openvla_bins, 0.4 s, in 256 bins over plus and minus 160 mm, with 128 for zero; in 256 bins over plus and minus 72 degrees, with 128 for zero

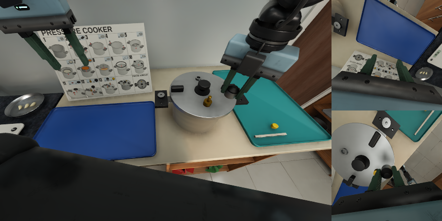R 182 -53 303, 0 59 81, 79 49 -36, 29. L -241 -123 280, 0 60 80, -96 23 -18, 56. Base. Camera 422, 0 -60 -80

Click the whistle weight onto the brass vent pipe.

92 125 118 128 126 125 0 128 128 128 128 128 128 129 128 128 128
